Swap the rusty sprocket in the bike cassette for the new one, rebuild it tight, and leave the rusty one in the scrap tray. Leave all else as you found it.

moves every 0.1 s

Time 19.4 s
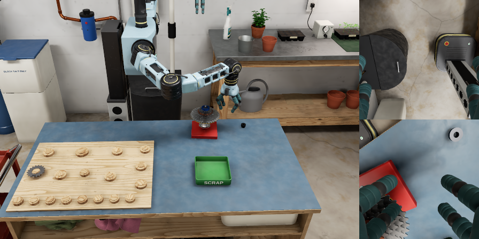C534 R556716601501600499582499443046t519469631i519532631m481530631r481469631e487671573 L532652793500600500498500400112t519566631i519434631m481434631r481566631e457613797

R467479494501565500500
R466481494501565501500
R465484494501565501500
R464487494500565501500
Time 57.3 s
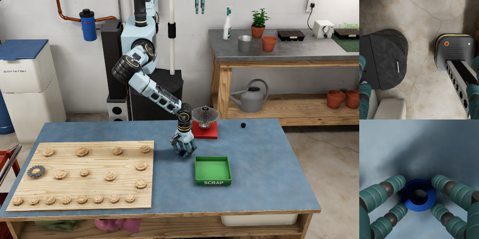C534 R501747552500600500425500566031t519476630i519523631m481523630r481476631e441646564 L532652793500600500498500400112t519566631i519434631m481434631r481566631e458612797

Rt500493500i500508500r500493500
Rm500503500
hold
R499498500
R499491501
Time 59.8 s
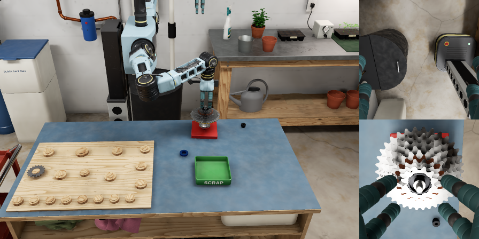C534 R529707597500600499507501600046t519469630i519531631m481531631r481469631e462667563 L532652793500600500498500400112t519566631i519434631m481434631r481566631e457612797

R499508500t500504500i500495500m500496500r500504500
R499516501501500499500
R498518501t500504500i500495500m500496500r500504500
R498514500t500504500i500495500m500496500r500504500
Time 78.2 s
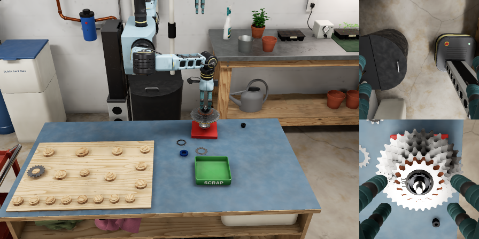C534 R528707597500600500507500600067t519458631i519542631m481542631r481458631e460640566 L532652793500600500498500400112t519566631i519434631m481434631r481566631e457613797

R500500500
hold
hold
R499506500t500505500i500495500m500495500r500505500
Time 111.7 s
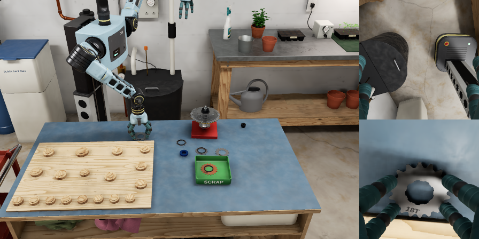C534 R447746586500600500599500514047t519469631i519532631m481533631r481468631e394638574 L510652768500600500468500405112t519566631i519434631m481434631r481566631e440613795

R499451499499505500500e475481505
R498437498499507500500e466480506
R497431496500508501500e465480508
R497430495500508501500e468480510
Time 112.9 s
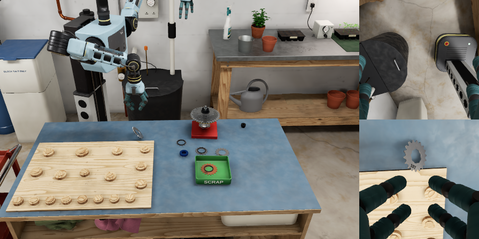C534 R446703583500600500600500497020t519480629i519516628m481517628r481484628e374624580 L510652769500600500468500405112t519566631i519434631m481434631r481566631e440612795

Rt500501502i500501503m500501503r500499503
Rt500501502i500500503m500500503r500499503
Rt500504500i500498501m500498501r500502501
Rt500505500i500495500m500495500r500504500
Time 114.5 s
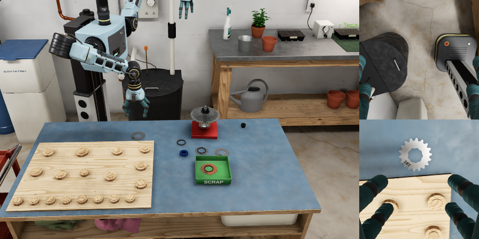C534 R446715585500600500600500493067t519458631i519541631m481541632r481459632e377627578 L510652769500600500468500405112t519566631i519434631m481434631r481566631e440612795

R495561509500506500500t500499500e528513492
R495559509500506499500e530515493
R495551508500506499500e527515494
R496538507e522513496
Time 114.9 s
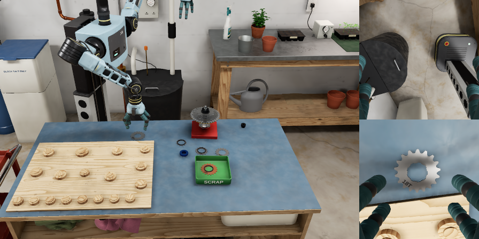C534 R444735588499600500599501486070t519457631i519543631m481543631r481457631e387632576 L510652769500600500468500405112t519566631i519434631m481434631r481566631e440612795

R497524504500503499500e514509497
R498512502e506506498
Re504502500
hold
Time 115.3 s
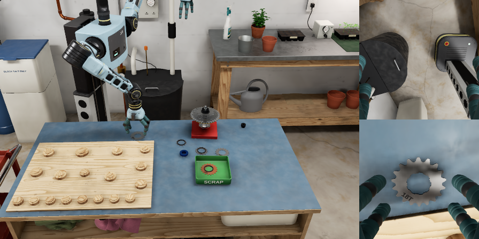C534 R444742589500600499599500483070t519457631i519543631m481543631r481457631e390634575 L510652769500600500468500405112t519566631i519434631m481434631r481566631e440612795

hold
hold
R499508500t500504500i500495500m500495500r500505500
R499515500501499500500
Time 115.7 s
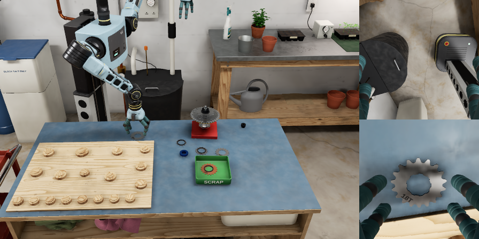C534 R444743589500600500599500483066t519458631i519541631m481541631r481459631e391634575 L510652769500600500468500405112t519566631i519434631m481434631r481566631e440612795

R498518500t500504500i500495500m500495500
R499514500t500504500i500495500m500495500r500505500
R499508500t500504500i500495500m500495500r500505500
Rt500505500i500495500m500495500r500505500
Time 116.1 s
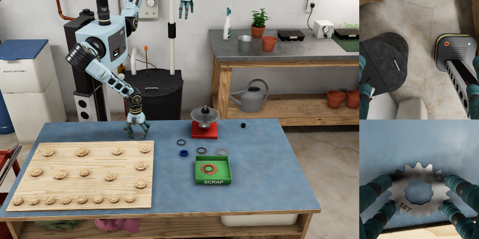C534 R444748589500600500599500484056t519463631i519536631m481536631r481464631e394637574 L510652768500600500468500405112t519566631i519434631m481434631r481566631e440612795

Rt500505500i500495500m500495500r500505500
Rt500505500i500495500m500495500r500505500
Rt500505500i500495500m500495500r500505500
Rt500505500i500495500m500495500r500505500
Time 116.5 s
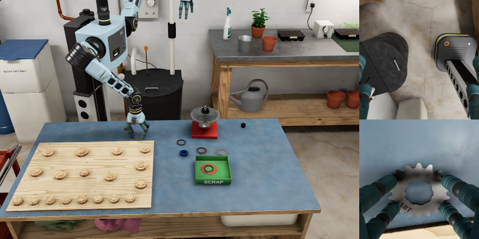C534 R444748589500600500599500484047t519468632i519532631m481532631r481468631e393637574 L510652769500600500468500405112t519566631i519434631m481434631r481566631e440612795

Rt500506500i500500501m500499500r500505500
Rt500503499i500496499m500496499r500504499
Rt500506498i500491498m500490498r500509498
Ri500490498r500509498
hold
R499500500
R499498500
R499497500
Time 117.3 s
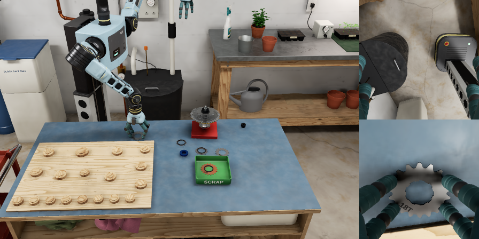C534 R444747589500600500599500484047t519469631i519532631m481533631r481468631e393637574 L510652769500600500468500405112t519566631i519434631m481434631r481566631e440612795

R499494500
R499491501
R499489501
R499488500
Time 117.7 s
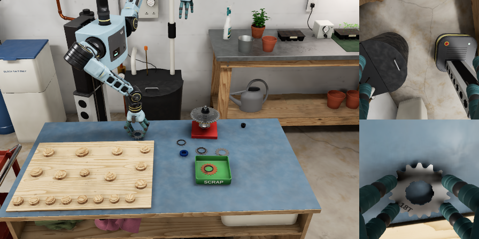C534 R444745589500600500599500484047t519469631i519532631m481533631r481468631e392636574 L510652769500600500468500405112t519566631i519434631m481434631r481566631e440612795

R499487500
R499487500
R499489501
hold
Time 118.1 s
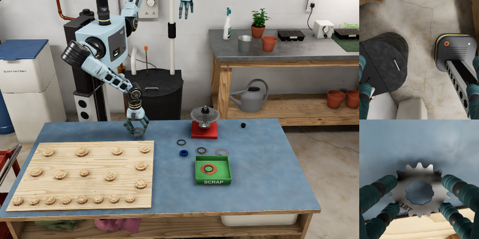C534 R444741589500600501599500484047t519469631i519532631m481533631r481468631e389634575 L510652769500600500468500405112t519566631i519434631m481434631r481566631e440612795

R499497500
hold
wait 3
R498499500
hold
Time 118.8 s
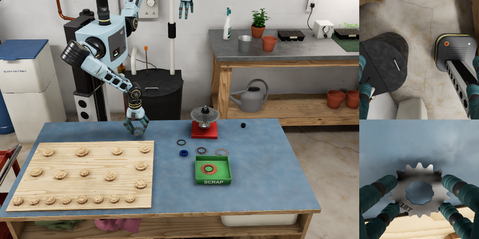C534 R444740589500600500599500484047t519469631i519532631m481533631r481468631e389634575 L510652769500600500468500405112t519566631i519434631m481434631r481566631e440612795

hold
R499500500
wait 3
R501499495499498500500
R504498488499495500500
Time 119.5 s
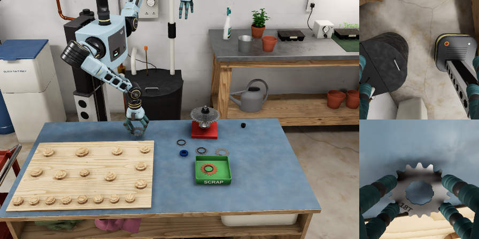C534 R444740588500600500599500484047t519469631i519532631m481533631r481468631e389634575 L510652769500600500468500405112t519566631i519434631m481434631r481566631e440612795

R509497475500489500500
R513496464500484500500
R517497454500480500500
R519499450500478500500
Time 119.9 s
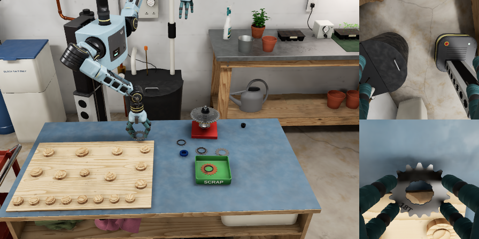C534 R448739578500600500600500501047t519469631i519532631m481533631r481468631e388637573 L510652769500600500468500405112t519566631i519434631m481434631r481566631e440612795

R519501450500477500500
R518502453499479499500
R514503463499483499500
R509502475499488499500
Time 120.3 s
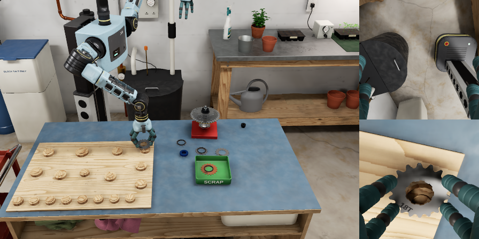C534 R454740561500600501597500525047t519469631i519532631m481533631r481468631e391642572 L510652768500600500468500405112t519566631i519434631m481434631r481566631e440612795

R505501487
hold
hold
R499499500
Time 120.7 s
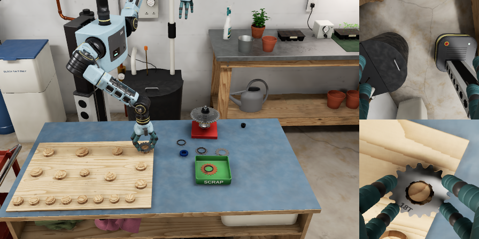C534 R455741558500600500595500531047t519469631i519532631m481533631r481468631e393643572 L510652769500600500468500405112t519566631i519434631m481434631r481566631e440612795

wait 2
R499501499
R499503498
R499504499
R499503500
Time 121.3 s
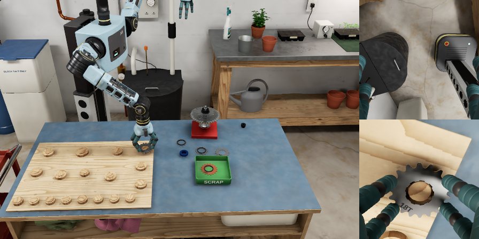C534 R455742557500600500595500530047t519469631i519532631m481533631r481468631e393644572 L510652768500600500468500405112t519566631i519434631m481434631r481566631e440612795

hold
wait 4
R499500500t500504500i500492499m500492499r500507499
Rt500496500i500501500m500501500r500498500
Rt500487500i500512500m500511500r500488500
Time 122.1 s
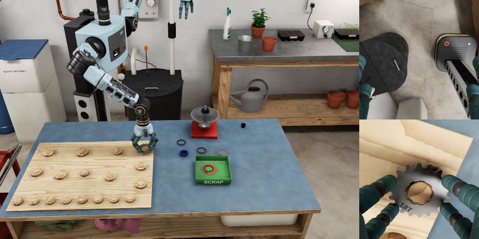C534 R455742557500600500595500530049t519467631i519532631m481533631r481467631e394644572 L510652769500600500468500405112t519566631i519434631m481434631r481566631e440612795

Rt500484500i500515500m500515500r500485500
Ri500514500r500486500
Ri500507500
Rr500497500
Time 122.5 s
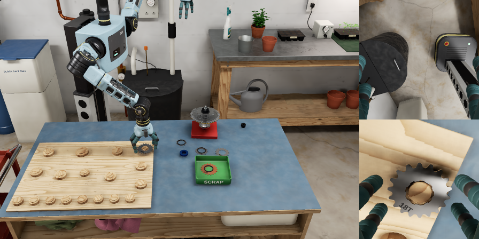C534 R455742557500600500595500530078t519453631i519547631m481547631r481453631e394644572 L510652768500600500468500405112t519566631i519434631m481434631r481566631e440612795

R499499501
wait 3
R499503500t500505500i500496500m500495500r500504500
R499505499
R500505499500501500500t500505500i500496500r500504500
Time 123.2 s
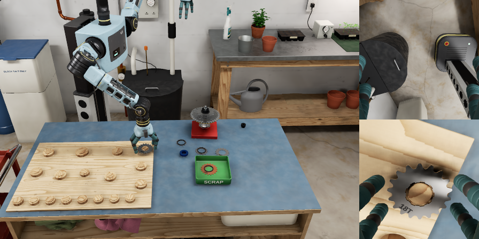C534 R455743557500600500595500531072t519456631i519545631m481544631r481455631e394644572 L510652769500600500468500405112t519566631i519434631m481434631r481566631e440612795

Rt500505500i500496500m500495500r500504500
Rt500505500i500496500m500495500r500504500
Rt500505500i500496500m500495500r500504500
Rt499500500i500496500m500500499r500504500
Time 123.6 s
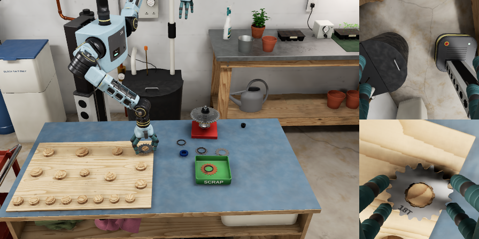C534 R456744557500600500596500530064t519461631i519541631m481541631r481459631e395645572 L510652768500600500468500405112t519566631i519434631m481434631r481566631e440612795

Ri500501500r500505500
hold
Rt500504500i500495500m500494501
Rt500508499i500489499m500488500r500509499
Rt500510499i500484498m500484499r500514498
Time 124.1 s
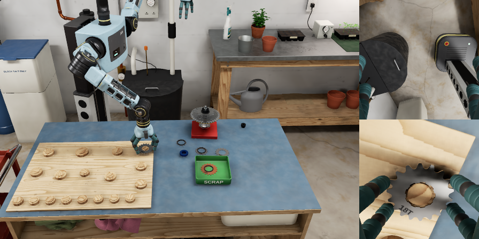C534 R456744557500600500596500530063t518461631i519541631m481540631r481462631e395645572 L510652768500600500468500405112t519566631i519434631m481434631r481566631e440612795

R498495501
R498488501
R497476504t500506500i500491500m500491500r500509500
R496461509t500507500i500490499m500490499r500510499e482484502
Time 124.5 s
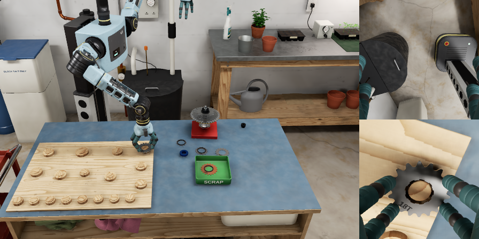C534 R455740557500600500596500530049t518467630i519533630m481532631r481468631e393644572 L510652769500600500468500405112t519566631i519434631m481434631r481566631e440612795

R492450519500499500500t500509499i500489498m500488498r500512498
R487446530i500488498m500487498
R484447538
R483449541
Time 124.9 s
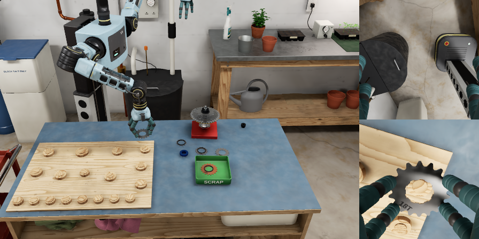C534 R452723566501600500595499530048t518468631i519533631m481532631r481468631e382638573 L510652769500600500468500405112t519566631i519434631m481434631r481566631e440612795

R483452540e475486507
R484454539e479484509
R486461533
R488471525
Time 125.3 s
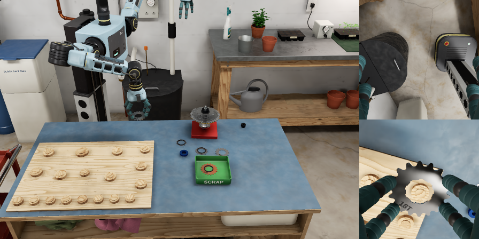C534 R448708579501600499595499531048t518468631i519533631m481532631r481469631e373633576 L510652769500600500468500405112t519566631i519434631m481434631r481566631e440613795

R492482516
R495491508501499501500
hold
hold
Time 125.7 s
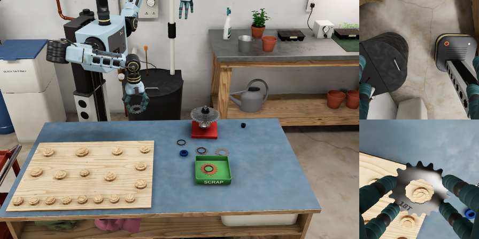C534 R446703583500600500595500531048t518468631i519533631m481532631r481469631e371632577 L510652769500600500468500405112t519566631i519434631m481434631r481566631e440613795

R499499501
hold
Rt500508499i500489498m500488498r500511498
R499502501500499500500t500507499i500490499m500490498r500509498
R500505500500498500500t500506499i500492499m500491499r500508499
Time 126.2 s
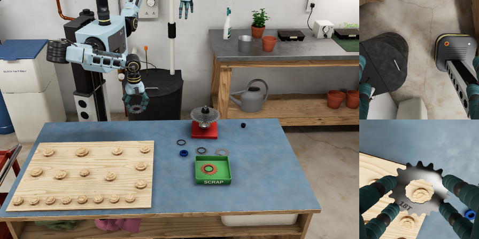C534 R446704583500600500595500532049t518468631i519533631m481532631r481469631e372632577 L510652769500600500468500405112t519566631i519434631m481434631r481566631e440613795

Rm500492499r500507499
Rt500505499i500493499m500493499
Ri500494499r500506499
Rm500494499
hold
R499500501t500504500r500505499
hold
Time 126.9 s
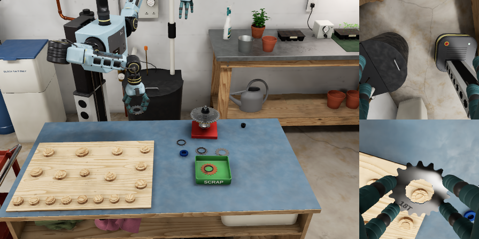C534 R446705583500600500594500533049t519468631i519533631m481532631r481469631e372632576 L510652769500600500468500405112t519566631i519434631m481434631r481566631e440613795

hold
Ri500495499 B503500502
B510500509
B521500518
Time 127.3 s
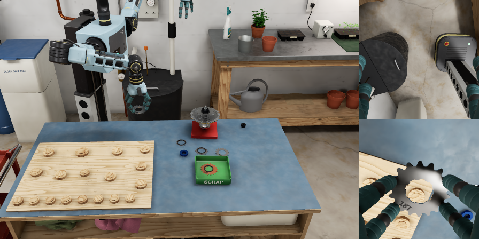C534 R450704583500600500594500535049t519468631i519533631m481532631r481469631e375632576 L510652770500600500470500405112t519566631i519434631m481434631r481566631e441613795

B533500527
B542500534
B548500539
B551500543
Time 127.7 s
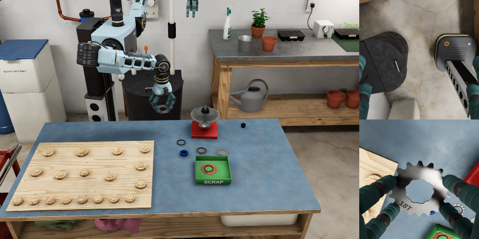C534 R482705585500600500590500545049t519468631i519533631m481532631r481469631e404632570 L522652777500600500480500402112t519566631i519434631m481434631r481566631e448613795

B552501544
B550501542
B546500538
B540500533
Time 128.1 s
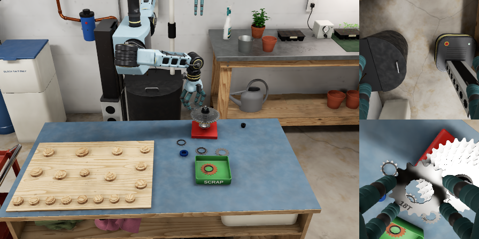C534 R516705592499600500583501555049t519468631i519533631m481532631r481469631e441632567 L532652787500600500492500400112t519566631i519434631m481434631r481566631e456613796

B531500526
R497499500500500499500 B521500518
B509500508
R495498499
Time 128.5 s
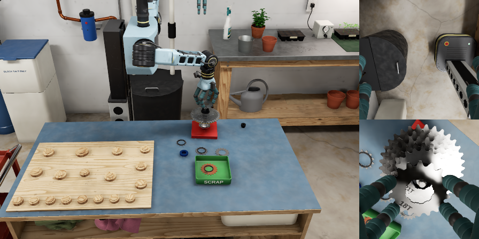C534 R528705595500600500581500559049t519468631i519533631m481532631r481469631e458632567 L535652791500600500497500400112t519566631i519434631m481434631r481566631e459613797

R495498499
hold
hold
hold
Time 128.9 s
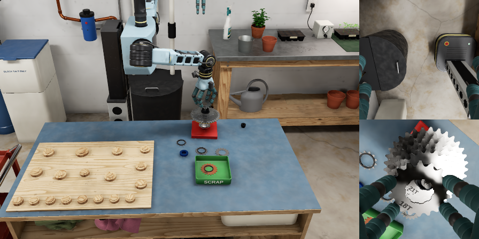C534 R527705595500600500581500559049t519468631i519533631m481532631r481469631e458632567 L534652791500600500497500400112t519566631i519434631m481434631r481566631e460613796

hold
hold
hold
R499501501
